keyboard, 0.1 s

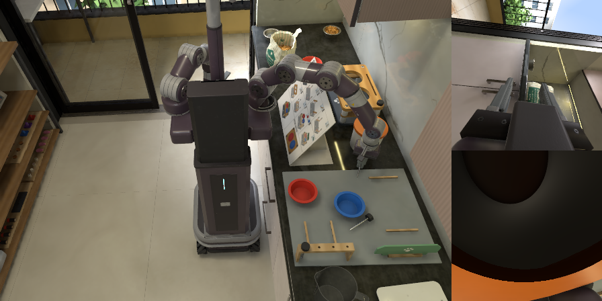R 538 1242 944, 0 100 0, 92 0 -40, 5. L -39 1273 1593, 46 0 89, 7 -100 -3, 56. Base. Camera 1260, -3 77 64, 100 4 0

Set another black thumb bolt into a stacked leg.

R> x5 L> d1 r1 x20
